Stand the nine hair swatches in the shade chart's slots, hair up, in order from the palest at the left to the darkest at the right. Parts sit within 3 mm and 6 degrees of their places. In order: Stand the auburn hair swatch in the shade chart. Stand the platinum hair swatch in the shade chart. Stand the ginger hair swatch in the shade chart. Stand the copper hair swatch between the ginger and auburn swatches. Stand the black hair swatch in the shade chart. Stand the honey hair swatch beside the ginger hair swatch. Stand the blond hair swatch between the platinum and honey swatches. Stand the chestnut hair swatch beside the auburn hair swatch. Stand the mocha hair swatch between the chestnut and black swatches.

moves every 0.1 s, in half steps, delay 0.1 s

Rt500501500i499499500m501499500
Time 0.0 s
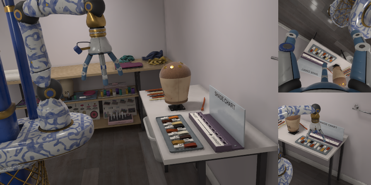C517 R462555489499600500478499597142t500418647i570541647m430541647e389491523

Ri496498501m504498501
Rt500518505i483490505m517490505
Rt500518505i483490505m517490505
Rt500516504i483490504m517490504
Rt500510501i483490502m517490502
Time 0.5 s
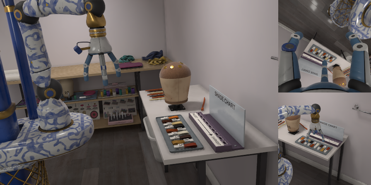C517 R462555489499600500478499597113t500435651i555532651m445532651e389491523

Rt500507500i483490501m517490501
Rt500507500i483490500m517490500
Rt500507499i483490498m517490498
Rt500509498i483490497m517490497
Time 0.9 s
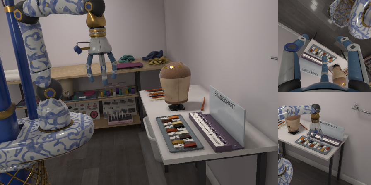C517 R462555489499600500478499597070t500446652i533519652m467519652e389491523

Rt500509498i484491496m516491496
Rt500510497i486492496m514492496
Rt500510497i488493497m512493497
Rt500507497
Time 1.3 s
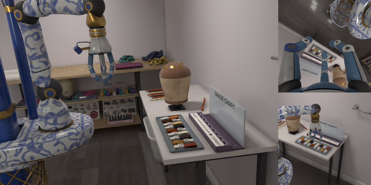C517 R462555489499600500478499597034t500459648i515508648m485508648e389491523

R511508503500508500500
R530522507500518500500
R552538512501542501500
R575554518501572501500
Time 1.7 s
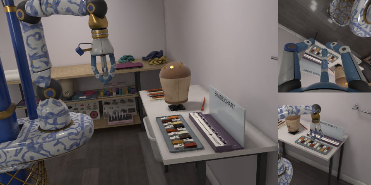C517 R468560491498600501495499600026t500462646i511506647m489506647e397491526

R591566519500594500500
R598570518500602500500
R601574518500604500500
R606580518499606501500
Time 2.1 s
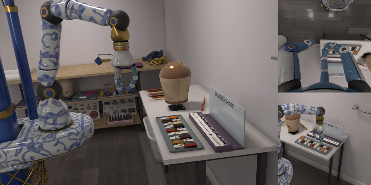C517 R489576495497600502564500577025t500462646i511506647m490506647e422496534

R606584518499602501500e625564539
R606586515499600499500e618576535
R606586515499600499500
R603586515499602499500
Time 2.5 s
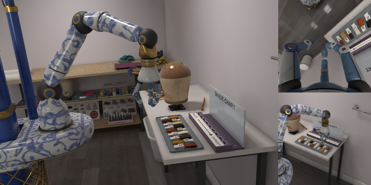C517 R512594498496600502599504511025t500462646i511506647m490506647e449512541

R601588518497604500500
R595588515497606500500
R585582514499606499500
R574572511499606499500e552592490
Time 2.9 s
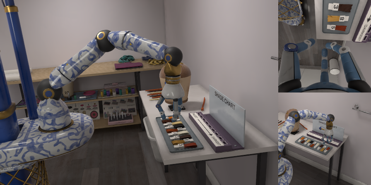C517 R530611500495600503583506444025t500462646i511506647m490506647e467535540

R562566511499606501500e541588484
R552564512499604501500e532580481
R538554510497582500500
R526542508499554499500
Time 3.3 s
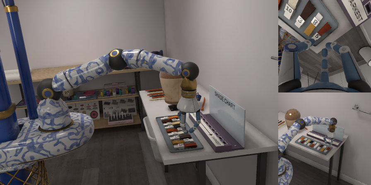C517 R543626503494600504520505402025t500462646i511506647m490506647e475553536

R514524503500530497500
R506508500
hold
hold
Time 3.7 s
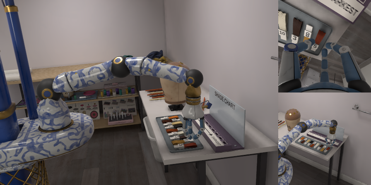C517 R546630503496600504501504400025t500462646i511506647m490506647e475555535

R500502500
R501516504
R504530507
R506536508
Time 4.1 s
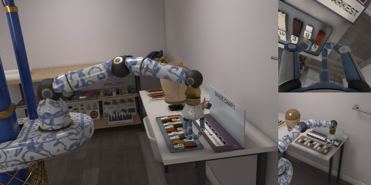C517 R546633504496600504501504400025t500462646i511506647m490506647e476557536

R504534507500498500500
R503532506
R501526501
R500518500
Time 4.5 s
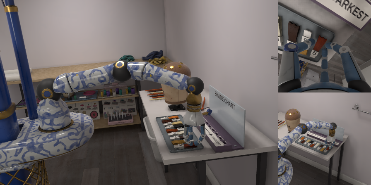C517 R547641505496600504502504400025t500462646i511506647m490506647e477561535

R500510500
hold
hold
hold
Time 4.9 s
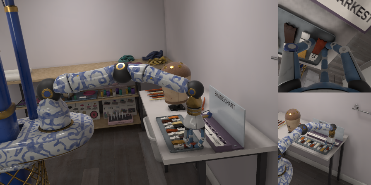C517 R547642505496600504502504400025t500463647i511506647m490506647e477562535

hold
Rt500502501
hold
Rt500502501
Rt500503501
Rt500504500
Rt500505500
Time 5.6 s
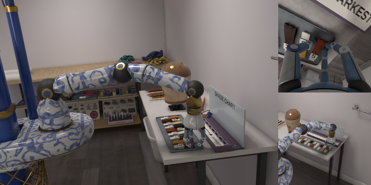C517 R547642505496600504502504400023t500466648i510506647m490506647e477562535

Rt500506499
Rt500506498i499499499
Rt500507498m501499499
Rm500499499
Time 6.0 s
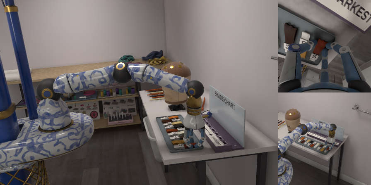C517 R547642505496600504502504400021t500469647i510507647m490507647e477562535

Rm500498499
Rm500497499
R500496500t500506498i500498499m500496499
R499482501501502496500
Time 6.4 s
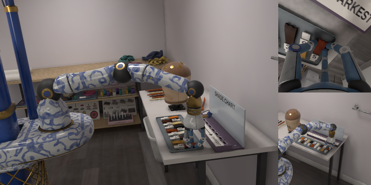C517 R547642505496600504502504400021t500470647i510507647m489507647e477562535

R501464504503500489500
R506452514505500469500e476424552
R509448523507500448500
R512450531508498435500
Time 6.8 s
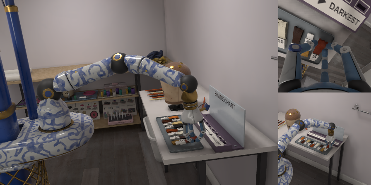C517 R549633508519598508503507400021t500470647i510508646m489507647e471545545

R516458535507498433500
R523464539507498433500e453416499
R527468544507498433500e464440479
R530474544507500436500e483470483
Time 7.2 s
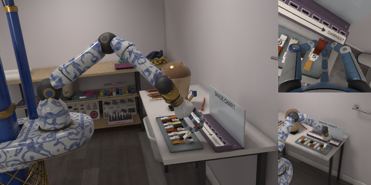C517 R555624517564575513509509401021t500470647i510508646m489507647e461527545

R531480542507500439500
R538482541505500435500
R541486538504502434500
R533494524502502446500e531550491
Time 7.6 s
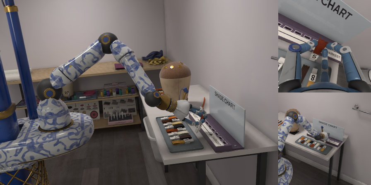C517 R564619527593535514513506401021t500470647i510508646m489507647e464534552

R521502513501500465500e525512415
R516508504501500476500e516498350
R518490507501500479500e507504339
R523476505501500476500e502518381
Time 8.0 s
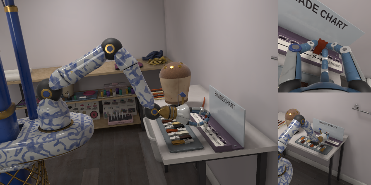C517 R568619529598518512512504401021t500470647i510508646m489507647e467535527

R520484506501498479500e508532435
R517494506503498480500e514538472
R521496504503498483500e515536490
R525498505501498487500e514532497
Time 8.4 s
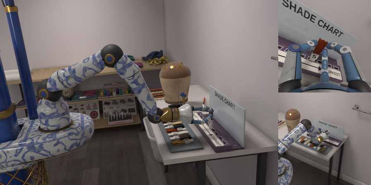C517 R573617531599505513513503401021t500470647i510508646m489507647e470542518

R517500503e508520500
R506500500e503508500
Re501504499
hold
R500500500
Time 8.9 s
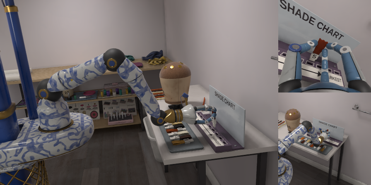C517 R574617531599504514513503401021t500470647i510508646m489507647e471544518

R497510500499504501500e498508479
R494520500500506503500e497516458
R496516499e500518466
R497508500
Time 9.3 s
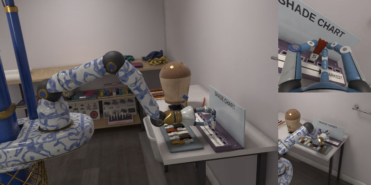C517 R574620531599505511511504401021t500470647i510508646m489507647e470547512

R500508500
R500512500
R500514500
R500516500
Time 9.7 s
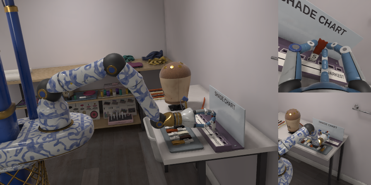C517 R573623531599505511511504401018t500473646i511506646m489505646e471549512

R499518499t500502501
R500518497
Rt500500501
hold
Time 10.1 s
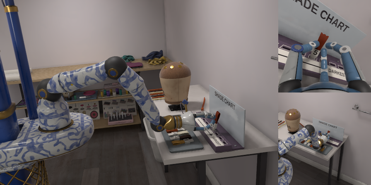C517 R573626530599505511511504401016t500475647i511505646m489503646e472552512

hold
R500500500t500498500i500500501m501502501
hold
Rt500498499
Rt500498499m500501500
Rt500497500
Rt500496501
Rt500496501
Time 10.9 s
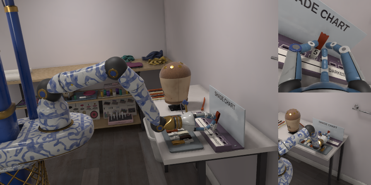C517 R574626530599505511511504401019t500471646i511506647m490506647e472552512

Rt500496500
Rt500497500
Rt500497500
Rt500496500
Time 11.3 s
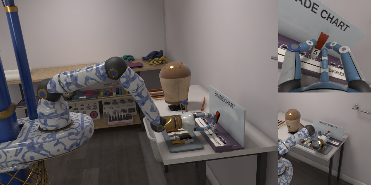C517 R574626530599505511511504401023t500466647i511506647m490506647e472552512

Rt500496500
R500496500500500503500
R504484499499498513500
R508474497499498524500
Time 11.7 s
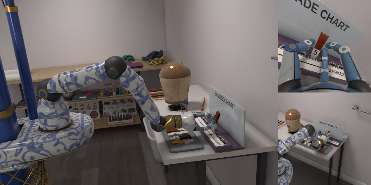C517 R574625530599509512511504401025t500462647i511506647m490506647e471549512

R506476497499498533500e474440492
R503484500499498533500e479446510
R500492497500498520500e489466520
hold
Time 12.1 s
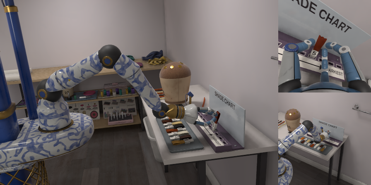C517 R575622530595528513512506401025t500462647i511505647m490506647e467538514

hold
hold
R509502503
R517504503e509508520
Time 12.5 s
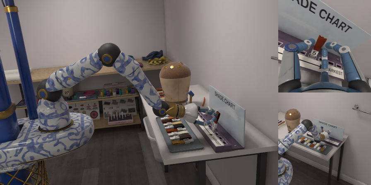C517 R575622530595529513512506401025t500462647i511505647m490506647e467539514

R517504503499502501500e509508520
R513502504e506506508
R511502500e503506503
R510502501e504508504
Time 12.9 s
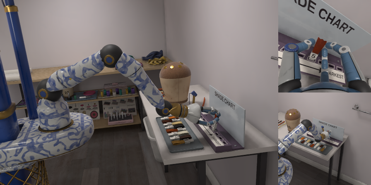C517 R579623530595529512511505401025t500462647i511505647m490506647e469540517

Re503504508
R500500503e503500514
R499500504e502498513
Re501500504
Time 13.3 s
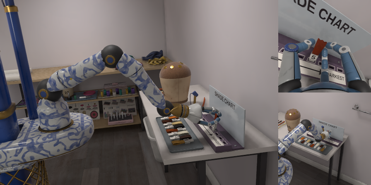C517 R579623531595529512511505401025t500462647i511505647m490506647e469541519

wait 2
Rt500503501
hold
Rt500503501
Rt500504500
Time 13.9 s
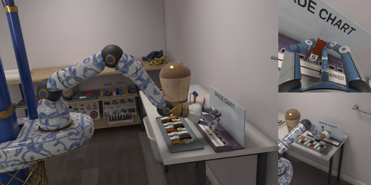C517 R579623531595529512511505401023t500465648i511506647m490506647e469541519

Rt500505500
Rt500506499
Rt500507498i499500499
Ri500499499m500499500
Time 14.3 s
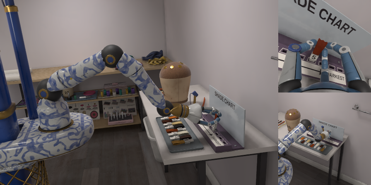C517 R579623531595529512511505401022t500468648i510507647m490507647e469541519

Rt500507498m500498500
Ri500496499m500497499
Rm500496499
hold
R499496499501498499500
R490484499501498487500e497506469
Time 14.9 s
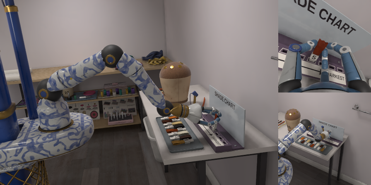C517 R579623531595529513512506401021t500470647i510507647m490507647e469540519

R482472499500500475500e494518435
R479480499500502469500e500532441
R480494497500500469500
R487500499501498479500
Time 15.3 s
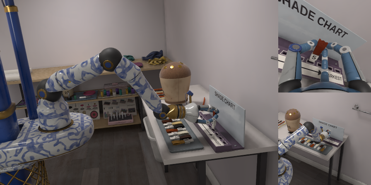C517 R576619531599512512512503401021t500470647i510507647m490507647e469545509

R494500500
hold
hold
R501508501
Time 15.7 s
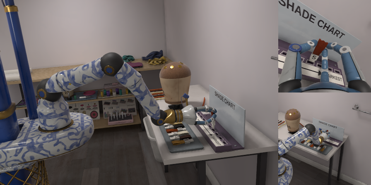C517 R574619531599506513513503401021t500470647i510507647m490507647e469547508

R501516501501502499500
R501518501
R499516501
R499514499
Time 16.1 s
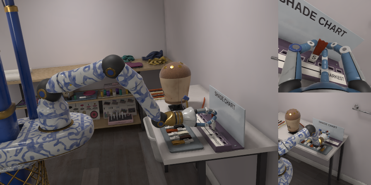C517 R575622531599505512512504401021t500470647i510507647m490507647e471550508

R500516500
R500518500
R500516497
R500510497
